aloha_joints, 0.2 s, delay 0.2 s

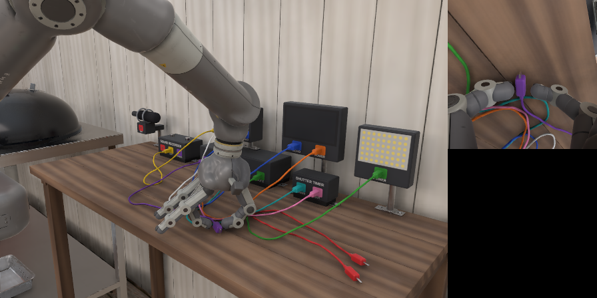R joints 79 53 63 108 -67 71 -161, 487 -240 10, -6 14 -99, -83 54 12, 22, tips 0 -24 158, 30 125 156, 0 22 160, -30 125 157. Torso joints 722. Base. Camera -51 -783 392, 70 67 -25, 69 -72 0
[1.371, 0.933, 1.098, 1.880, -1.174, 1.235, -2.804, 0.14, 0.000, -0.024, 0.158, 0.030, 0.125, 0.156, 0.000, 0.022, 0.160, -0.030, 0.125, 0.157, 0.722, 0.000, 0.000, 0.000]

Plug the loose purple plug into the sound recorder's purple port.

[1.371, 0.932, 1.098, 1.880, -1.174, 1.234, -2.803, 0.07, 0.000, -0.018, 0.158, 0.030, 0.125, 0.156, 0.000, 0.017, 0.160, -0.030, 0.126, 0.156, 0.722, 0.000, 0.000, 0.000]
